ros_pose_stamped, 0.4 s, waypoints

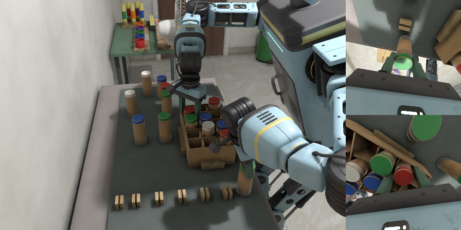R 424 -1 114, 1 0 -100, 76 -65 0, 58. L 269 292 111, -22 -2 -97, 8 -100 0, 43. Base. Camera 475 909 752, 1 -81 -58, -100 1 -3
right_pose: {position: {x: 0.4245, y: -0.0006, z: 0.1139}, orientation: {x: -0.907, y: -0.420, z: -0.004, w: 0.000}}
right_gripper: {position: 0.0580}
left_pose: {position: {x: 0.2692, y: 0.2918, z: 0.1108}, orientation: {x: 0.993, y: 0.040, z: -0.112, w: 0.005}}
left_gripper: {position: 0.0430}
base: {forward: 0.0000, left: 0.0000, turn_left: 0.000}

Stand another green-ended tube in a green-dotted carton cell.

right_pose: {position: {x: 0.4336, y: -0.0067, z: 0.1627}, orientation: {x: -0.907, y: -0.421, z: -0.003, w: 0.001}}
left_pose: {position: {x: 0.2708, y: 0.2888, z: 0.1816}, orientation: {x: 0.989, y: 0.097, z: -0.111, w: 0.012}}
left_gripper: {position: 0.0381}
